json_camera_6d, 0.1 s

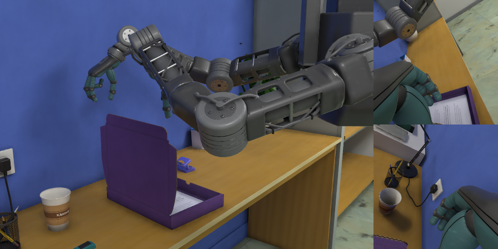R -284 -93 1458, 1 97 25, -89 12 -44, 40, tips 15 19 125, 24 74 126, 6 74 125, -10 40 66. L -39 -37 1211, 1 97 24, -44 22 -87, 40, tips 15 -19 125, 23 -74 125, 6 -74 125, -10 -40 67. Base. Camera 1374, -1 -97 -24
{"right": {"position": [-0.284, -0.093, 1.458], "rotation": [0.457, 0.213, -0.863, -0.889, 0.124, -0.440], "gripper": 0.040, "thumb": [0.015, 0.019, 0.125], "index": [0.024, 0.074, 0.126], "middle": [0.006, 0.074, 0.125], "ring": [-0.010, 0.040, 0.066]}, "left": {"position": [-0.039, -0.037, 1.211], "rotation": [0.899, 0.100, -0.427, -0.438, 0.216, -0.872], "gripper": 0.040, "thumb": [0.015, -0.019, 0.125], "index": [0.023, -0.074, 0.125], "middle": [0.006, -0.074, 0.125], "ring": [-0.010, -0.040, 0.067]}, "base": [0.000, 0.000, 0.000]}

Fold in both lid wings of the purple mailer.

{"right": {"position": [-0.284, -0.086, 1.460], "rotation": [0.457, 0.213, -0.863, -0.889, 0.124, -0.440], "gripper": 0.040, "thumb": [0.015, 0.019, 0.125], "index": [0.024, 0.075, 0.126], "middle": [0.006, 0.074, 0.125], "ring": [-0.010, 0.040, 0.066]}, "left": {"position": [-0.039, -0.031, 1.213], "rotation": [0.899, 0.100, -0.427, -0.438, 0.216, -0.873], "gripper": 0.040, "thumb": [0.015, -0.019, 0.125], "index": [0.023, -0.075, 0.125], "middle": [0.006, -0.074, 0.125], "ring": [-0.010, -0.040, 0.067]}, "base": [0.000, 0.000, 0.000]}
